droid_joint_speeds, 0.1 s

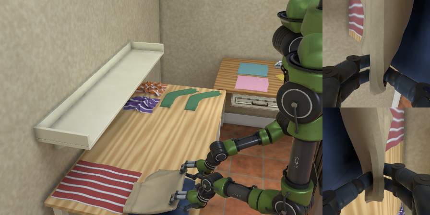R joints -20 -16 88 -10 -52 26, 481 -138 103, 88 -1 -47, 47 -1 88, 2, tips 0 -9 142, 12 9 145, -12 10 145. L joints -32 -11 85 -14 -54 37, 483 70 103, 89 -1 -46, -46 0 -89, 2, tips 0 9 142, 12 -11 146, -12 -10 146. Torso joints 838. Base. Camera 255 1016 1182, 24 -83 -51, -96 -26 -2

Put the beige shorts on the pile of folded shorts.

[-0.05, -0.03, -0.07, -0.08, 0.12, 0.10, 1.00, 0.000, 0.000, 0.000, 0.000, 0.000, 0.000, 0.000, 0.000, 0.000, -0.06, -0.03, -0.05, -0.08, 0.08, 0.11, 1.00, 0.000, 0.000, 0.000, 0.000, 0.000, 0.000, 0.000, 0.000, 0.000, 0.000, 0.000, 0.000, 0.00]
